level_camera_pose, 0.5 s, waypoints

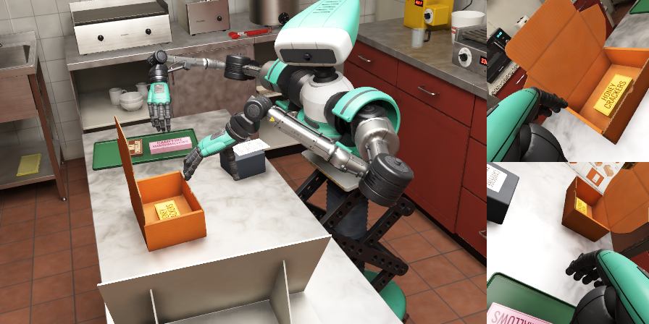R -309 717 1681, 0 100 -1, 9 -1 -100, 79, tips 15 0 124, 21 94 125, 4 94 126, -12 95 122, -27 92 108. L -115 639 1152, -11 99 1, 99 11 -12, 96, tips 15 12 123, 21 -104 125, 4 -106 126, -13 -107 122, -28 -103 103. Base. Camera 842, -3 47 88, 100 6 0
R423679670500600499509499400079t500500500i500500500m500500500r500500500l500500500 L471660538489599501599511488096t500500500i500500500m500500500r500500500l500500500 B500500500

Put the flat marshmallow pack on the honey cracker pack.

R422680682501600500522499403079l499503498 Lt500500501i500499500l500499500
